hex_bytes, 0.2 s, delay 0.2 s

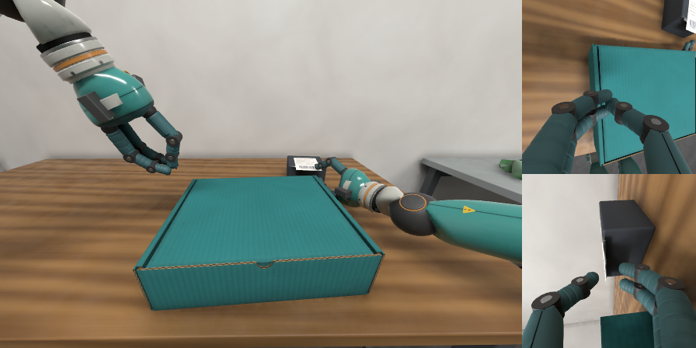R 166 203 456, -41 9 91, 3 100 -9, 25, tips 0 -22 146, 12 21 147, -12 21 147. L -164 107 293, 30 90 30, 95 -30 -4, 0, tips 0 4 144, 12 -4 146, -12 -5 146. Base. Head 0 24. Camera 1075, 0 40 91, 100 0 0

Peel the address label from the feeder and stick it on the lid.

80F7FA83A8127EC7FECB0800800800800800800800800800800800800800800800FFF800800800800800800800800800800800800800800
